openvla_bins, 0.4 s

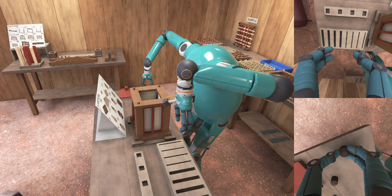R 5 -100 1652, 1 85 53, 99 6 -11, 15, tips 0 -15 144, 12 17 146, -12 17 146. L 139 104 729, 1 85 53, -22 -51 83, 49, tips 0 34 145, 12 -33 146, -12 -32 146. Base. Camera 766, -1 -85 -53

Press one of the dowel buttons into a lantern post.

128 114 92 128 128 128 1 128 128 128 128 128 128 128 128 128 128 128 128 128 128 128 100 128 128 128 128 128 128 128 128 128 128 128 128
